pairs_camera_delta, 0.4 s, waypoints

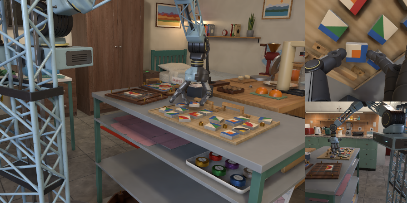R 212 -1 1263, -2 97 26, -98 -7 20, 45, tips 0 -35 176, 30 115 165, 0 34 178, -30 114 166. Camera 373, 3 -97 -26

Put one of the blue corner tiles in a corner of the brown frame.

position x=-37 y=-42 z=+35 rotation rx=+0.2 ry=+2.8 rz=+2.2 grip=-15 thumb thumb_x=+0 thumb_y=+7 thumb_z=-2 index index_x=+0 index_y=-9 index_z=+6 middle middle_x=+0 middle_y=-13 middle_z=-3 ring ring_x=+0 ring_y=-7 ring_z=+4
